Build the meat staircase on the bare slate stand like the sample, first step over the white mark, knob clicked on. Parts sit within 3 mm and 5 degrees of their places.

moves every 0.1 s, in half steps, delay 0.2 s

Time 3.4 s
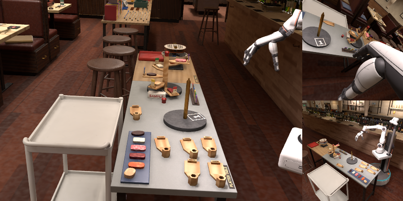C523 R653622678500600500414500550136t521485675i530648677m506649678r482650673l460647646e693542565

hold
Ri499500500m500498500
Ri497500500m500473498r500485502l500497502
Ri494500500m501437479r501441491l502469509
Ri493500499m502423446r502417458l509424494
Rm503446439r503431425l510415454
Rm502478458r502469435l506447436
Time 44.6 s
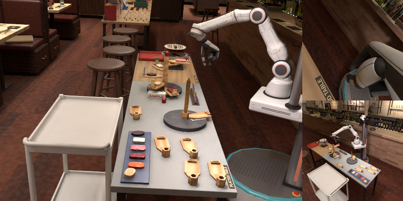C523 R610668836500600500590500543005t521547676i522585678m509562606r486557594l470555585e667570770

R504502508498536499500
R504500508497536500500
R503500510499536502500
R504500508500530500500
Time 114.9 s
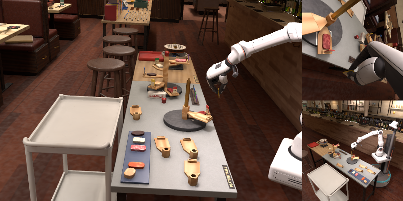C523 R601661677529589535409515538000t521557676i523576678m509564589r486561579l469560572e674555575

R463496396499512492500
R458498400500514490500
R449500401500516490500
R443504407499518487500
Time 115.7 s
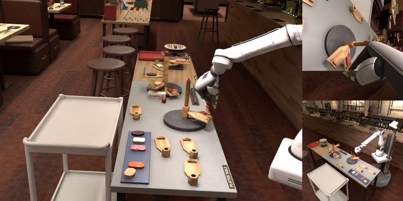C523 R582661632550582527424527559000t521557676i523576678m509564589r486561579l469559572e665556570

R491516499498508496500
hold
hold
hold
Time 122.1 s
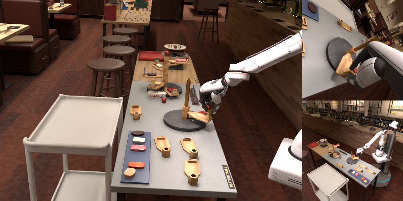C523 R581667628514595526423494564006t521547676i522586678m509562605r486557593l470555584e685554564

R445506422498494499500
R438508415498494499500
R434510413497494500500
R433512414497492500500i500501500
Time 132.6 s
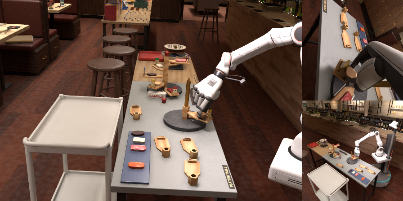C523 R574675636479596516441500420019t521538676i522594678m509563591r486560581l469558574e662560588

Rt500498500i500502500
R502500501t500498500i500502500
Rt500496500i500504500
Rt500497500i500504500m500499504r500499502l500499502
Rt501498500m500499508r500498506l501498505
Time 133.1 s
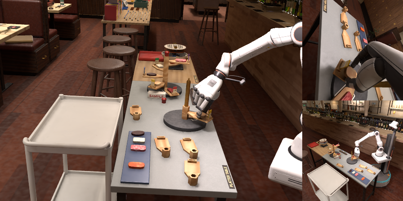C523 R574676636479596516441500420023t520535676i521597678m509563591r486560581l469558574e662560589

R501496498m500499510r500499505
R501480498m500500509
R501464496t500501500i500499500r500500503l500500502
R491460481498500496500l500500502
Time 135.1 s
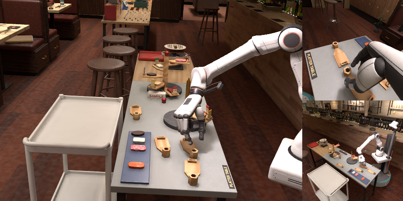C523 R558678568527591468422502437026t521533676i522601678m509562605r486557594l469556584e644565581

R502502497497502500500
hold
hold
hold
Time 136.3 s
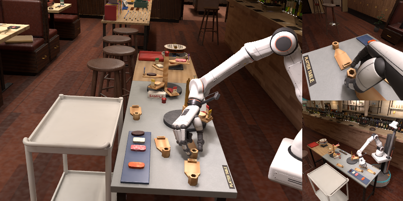C523 R557688563528588463421499439024t521534677i522599678m509562605r486557594l469556584e638569582

Rt500506500i500494500
R502498501t500505500i500494500
Rt500501500
Rt500510497i501489497m500500499r500500498l501500499
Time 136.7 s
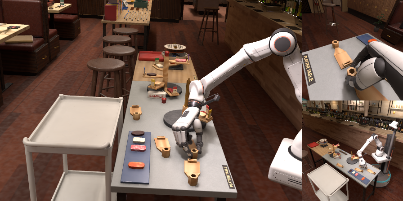C523 R557689563528589463420499439014t522541677i522592679m509562605r486557594l469556584e637569582

R503498500t501520494i502480493m500500495r500500496l501501496
Rt502529491i504473490r500500496
Rt503528491m500500495r500500496l501501496
Rt503529491i505473491m500500496r500500496l501501497
Rm500500496r500500496l500501497
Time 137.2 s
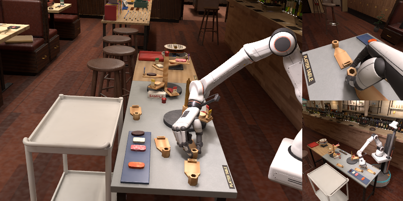C523 R557689563528589463420499439012t521542677i522589678m509562601r486557590l470557581e637569582

R502494501m500500496r500501496l500501497
R502476504500504500500m500500496r500501496l500501497
R504456508500510500500t503528491i503473490m500500496r499501496l500501497
R506446516500522500500m500500496r499501496l500501497
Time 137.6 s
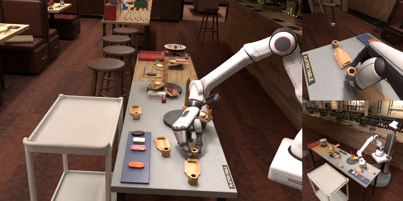C523 R557689563528589463420499440012t521543677i523589678m509562596r486558585l470558576e637569582

R506452526500532500500m500501496l500501497
R505456531500538500500r500502498
R505462531500538500500
R506464533500538500500
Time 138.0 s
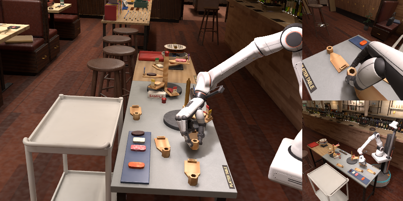C523 R557678567520588458410499456012t521543677i522589678m509563590r486559581l469560573e647564580

R508466535501536498500
R508464537501536498500
R506464541502538501500
R503462544502538501500
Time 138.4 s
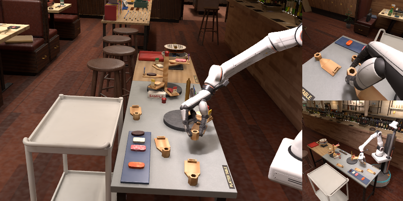C523 R557671574508588453401500484012t521543677i522589678m509563590r486560580l469560572e659558576

R505460545503536500500
R504456549501538498500m500501499r499501499
R504454557501538498500
R504452561502536501500
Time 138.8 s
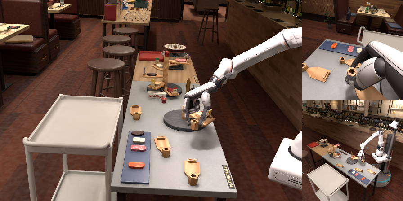C523 R557662584494588453401500513012t521543677i522589678m509564590r486560580l469560572e671555571

R502450563502536501500
R503452558503538500500
R503454556503538500500
R503460548501536498500
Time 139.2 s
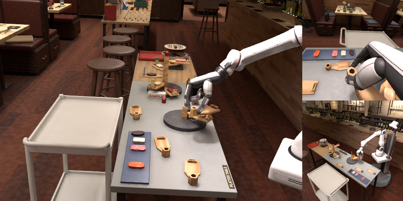C523 R557652598480588457409500541013t521543677i522589678m509564589r485561579l469560572e680554566

R502464546501536498500
R501468537504536498500
R501472533504536498500
R502476526503532500500
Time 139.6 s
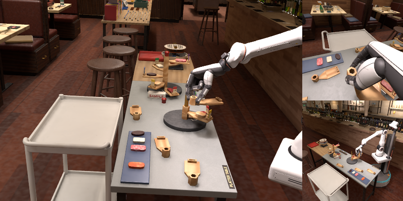C523 R557644609469588464424500565013t521543677i522589678m509564589r485561579l469560572e686554562

R501480523501530498500
R501482520501528498500
R499484519501528498500
R500486517501528498500
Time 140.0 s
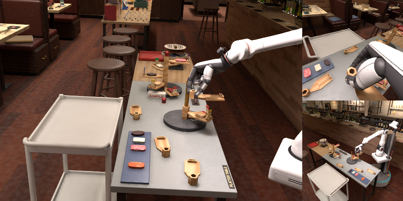C523 R557639615461588473443500582013t521543677i522589678m509564589r485561579l469560572e691555560

R502484518501530498500
R502482518501534498500
R502484518501536498500
R499484519501538498500
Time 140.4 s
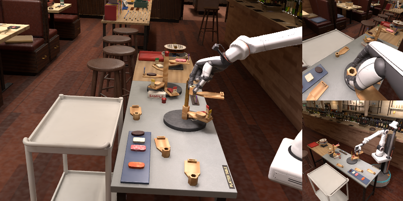C523 R557635619456588482463501593013t521543677i522589678m509564589r485561579l469560572e692555560

R499484519502538497500
R499484519504538498500
R500486517501540498500
R499486516501538498500
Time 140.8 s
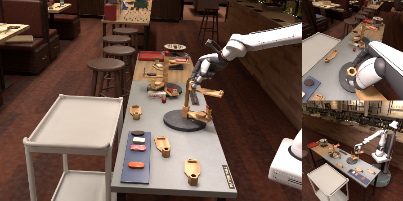C523 R557632624453588495491500600013t521543677i522589678m509564589r485561579l469560572e690555562

R499488516501538498500
R499490516501538498500
R499490516501538498500
R498490513500538497500
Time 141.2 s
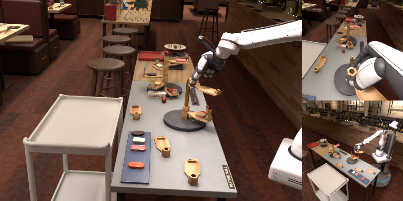C523 R557629629453588510520500598013t521543677i522589678m509564589r485561579l469560572e684554564

R498490513500540497500
R498490513501538498500
R498490513501538498500
R498490513500538497500
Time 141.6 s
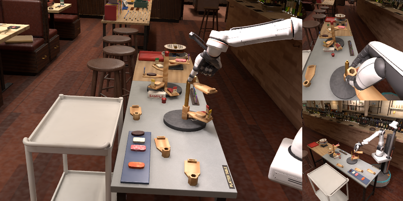C523 R557626632458588522548500588013t521543677i522589678m509564589r485561579l469560572e673555566

R497492515500538497500
R497492515501538498500
R498494513500540500500
R496494512500540500500
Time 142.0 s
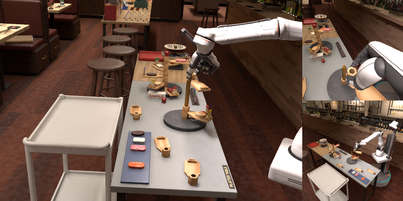C523 R557624636467588533571500571013t521543677i522589678m509564589r485561579l469560572e660557569

R496494512501538498500
R498498510500530497500
R499500509500524500500
R501500506500514500500
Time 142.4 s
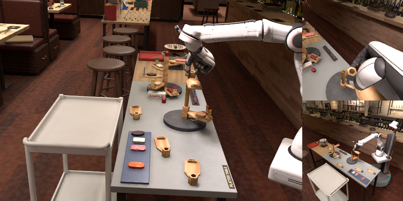C523 R556623639477588541588500548013t521543677i522589678m509564589r485561579l469560572e646562572

hold
hold
hold
R500498517
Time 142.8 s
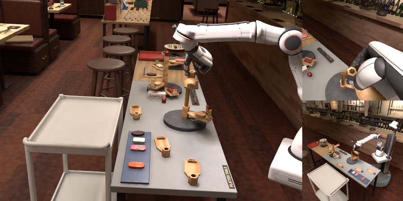C523 R556623640481588543592500540013t521543677i522589678m509564589r485561579l469560572e641565573

R498498535498500499500
R497502542497502500500
R497506539497502500500
R499516526
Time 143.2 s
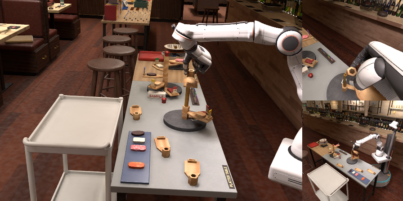C523 R556623645482589542592500540013t521543677i522589678m509564589r485561579l469560572e639566575

R501524516
R501530506
R502534501
R503550500
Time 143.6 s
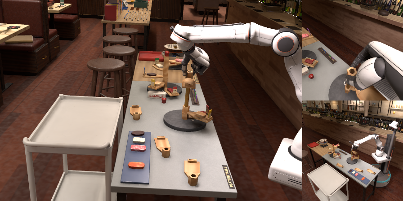C523 R555628650482589542592500539013t521543677i522589678m509564589r485561579l469560572e637568578

R503566500
R503580500
R504586498
R504588498
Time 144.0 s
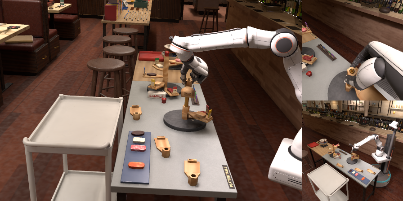C523 R555641650482589542592500539013t521543677i522589678m509564589r485561579l469560572e636569578

R503582500
R503564500
R504544498
R504520498
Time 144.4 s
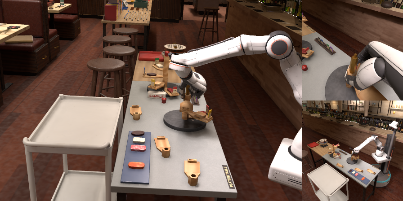C523 R555660650482589542592500539013t521543677i522589678m509564589r485561579l469560572e632572579

R503506500
hold
hold
R503500500
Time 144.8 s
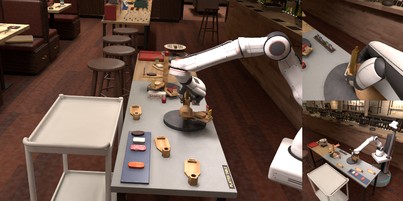C523 R555664650482589542592500539013t522543677i522589678m509564589r485561579l469560572e630573579

R501502498
R501504498
R503504500t501521494i503479494
R503504500t500507498i501493498
Rt500499500i500501500
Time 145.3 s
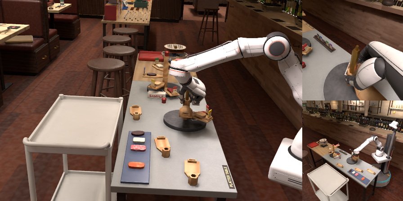C523 R555665650482589542592500539013t522543677i522589678m509564589r485561579l469560572e630573580

Rt500499500i500501500
Rt500498500i500501500
Rt500498500i500502500
Rt500495500i500505500m500499502r500499502l500499502
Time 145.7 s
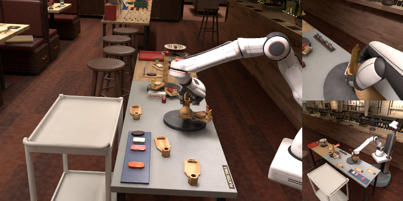C523 R555666650482589542592500539016t522541677i521592679m509564589r485561579l469560572e630573580

Rt500493500i500509500m500500503r501496505
Ri500506500m500499507r500497509l501497507
Rm500497511r500499506l502496506
Rm500498511r500500504l501498507
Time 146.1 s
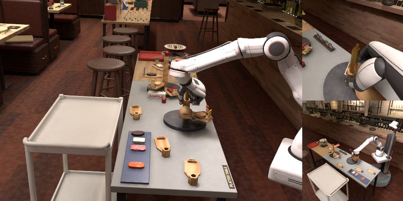C523 R555666650482589542592500539025t521535677i521599679m509564591r486558583l468559574e630573580

R506490492m500499506r500500503l501499506
R512478476m500500503r500500503l500501504
R517468465m500501503r500500503l500500503
R518464464r500500503
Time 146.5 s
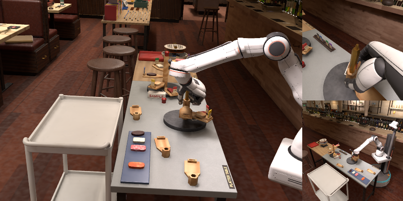C523 R555665649482589542592500539026t521533677i522600679m509561602r486557589l470555582e630573579

R526468470t500506500i500492500
R537478482t500512500i500487500l501500500
R555486502498504499500t500512500i501487500r500500501
R571494528497508498500t500506500
